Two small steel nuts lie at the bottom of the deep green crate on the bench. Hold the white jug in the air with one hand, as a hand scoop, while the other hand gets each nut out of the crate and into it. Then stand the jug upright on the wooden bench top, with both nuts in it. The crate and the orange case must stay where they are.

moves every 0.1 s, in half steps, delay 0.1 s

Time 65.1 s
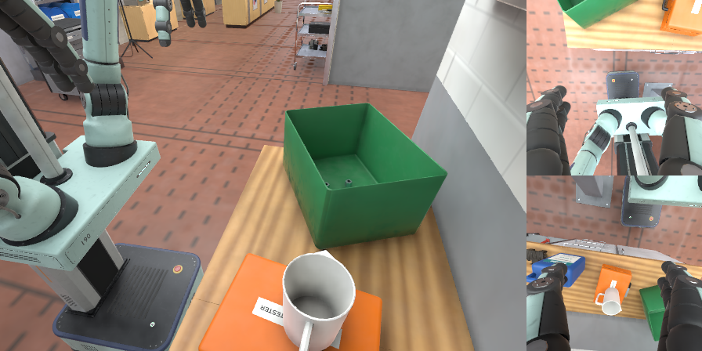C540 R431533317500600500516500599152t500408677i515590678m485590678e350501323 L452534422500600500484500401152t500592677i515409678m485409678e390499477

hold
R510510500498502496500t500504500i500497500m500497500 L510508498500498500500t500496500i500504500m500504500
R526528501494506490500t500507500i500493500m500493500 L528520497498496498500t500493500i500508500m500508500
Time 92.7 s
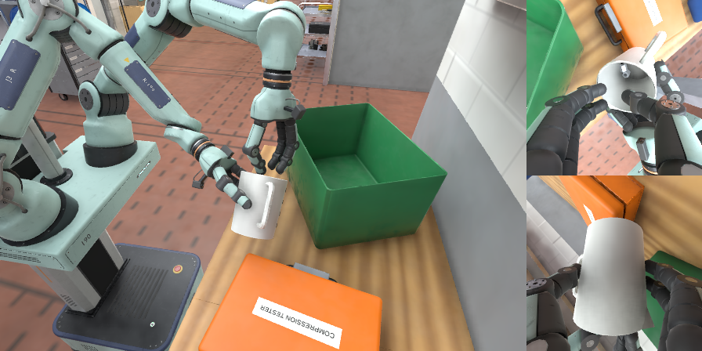C540 R493615363570531436533566568098t500437677i515557678m485559678e387525414 L502597377492597476425478437023t500524676i515478678m485477679e438531449

R503514538524504488500 L541436535518498482500
R505518548530506487500 L541452529522498480500
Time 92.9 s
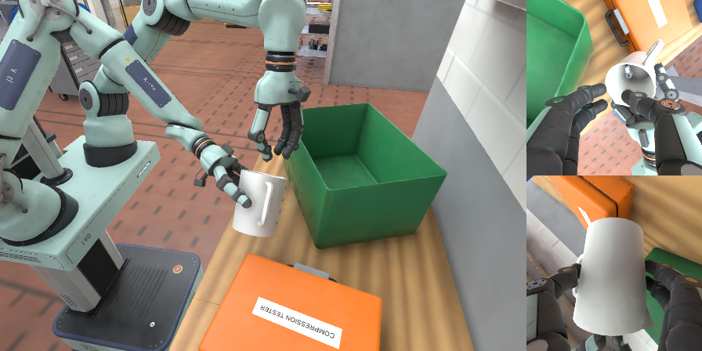C540 R493616367570533437536560571098t500437677i515557678m485559678e387525414 L506589381498598481424486436023t500524676i515478678m485477679e437530448

R505520556534506487500 L536468521522498482500
R505520558534506487500 L526478515516498486500
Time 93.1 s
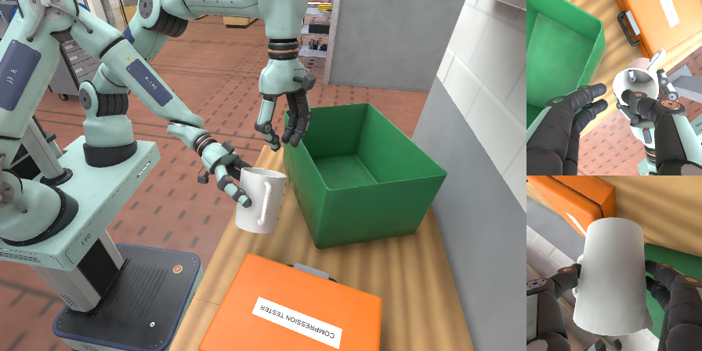C540 R494618372570537439541550577098t500437677i515557678m485559678e387525414 L510585384504599489424496435023t500524676i515478678m485477679e436530444

R505520558534506485500 L514490506508500492500
R505520556534506485500 L506496502504500496500
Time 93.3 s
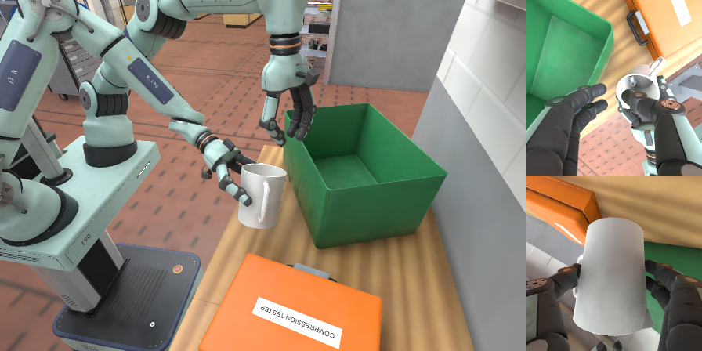C540 R494620378571540442545538581098t500437677i515557678m485559678e387524413 L513583386509599493425502434023t500524676i515478678m485477679e435530441

R505522556534506487500e502502502 L500500500
R505522556534506487500
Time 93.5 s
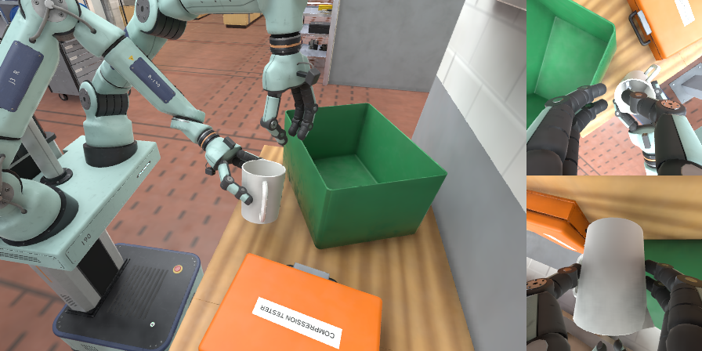C540 R495623384572543446548525584098t500437677i515557678m485559678e388525413 L513583386510599494425503434023t500524676i515478678m485477679e435531440

R505538552532504487500
R503554546528504487500
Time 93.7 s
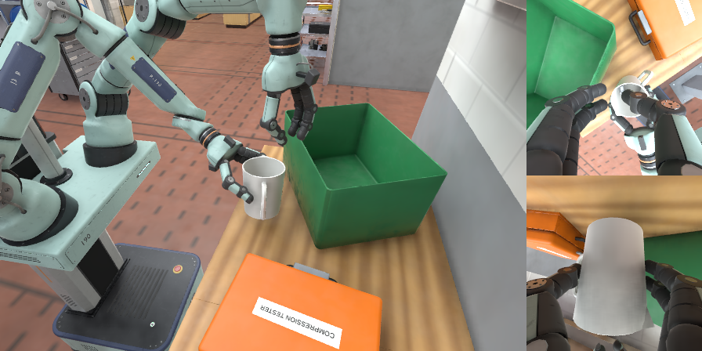C540 R495626390573546450551512585098t500437677i515557678m485559678e388525413 L513583386510599494425504434023t500524676i515478678m485477679e435530440

R501558528518502492500e526528515
R500550514508500496500e526526509
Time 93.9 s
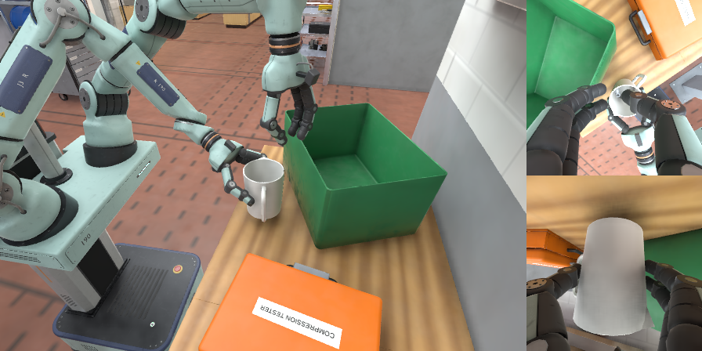C540 R496632395574547453553501585098t500437677i515557678m485559678e390528415 L513583386510599494425504434023t500524676i515478678m485477679e435530440

R500538502e520522508
R500526500e510518510
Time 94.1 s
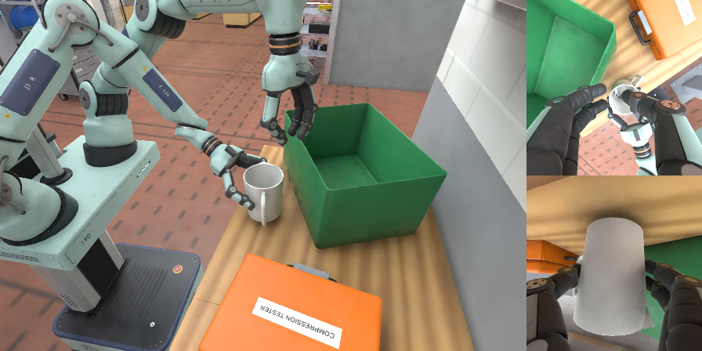C540 R496637395575547454553499585098t500437677i515557678m485559678e393531416 L513583386510599494425504434023t500524676i515478678m485477679e435530440

R500514500e504508504
Re502502500
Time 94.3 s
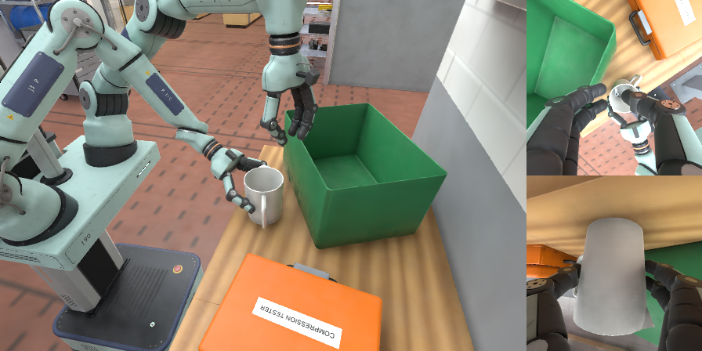C540 R496639395575547454553500585098t500437677i515557678m485559678e394533418 L513583386510599494425504434023t500524676i515478678m485477679e435530440

hold
hold
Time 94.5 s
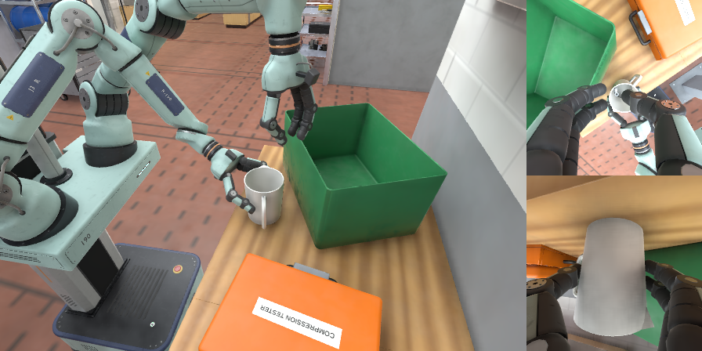C540 R496639395575547454553500585098t500437677i515557678m485559678e394533418 L513583386510599494425504434023t500524676i515478678m485477679e435530440

hold
Rt500508500i500495499m500494500 Lt500504500i500496500m500497499
Rt500500499i500500501m500500501 Lt500507500i500493500m500493499
Rt500499500i500501500m500501500 Lt500510500i500490500m500490500
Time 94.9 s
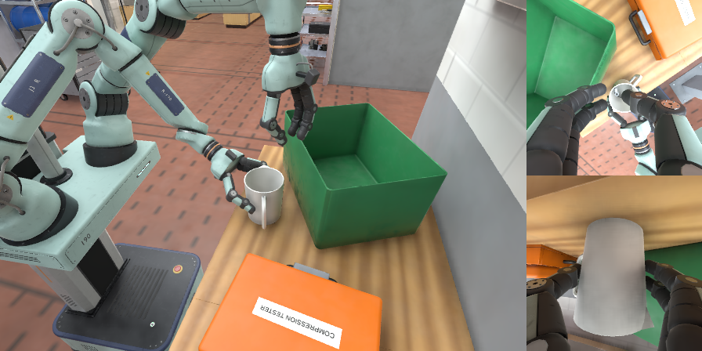C540 R496639395575547454553500585099t500437677i515557678m485559678e394533418 L513583386510599494425504434025t500524676i515477678m485477678e435530440

Lt500511500i500489500m500489500
Rt500499501i500501500m500501500 Li500491500m500492500
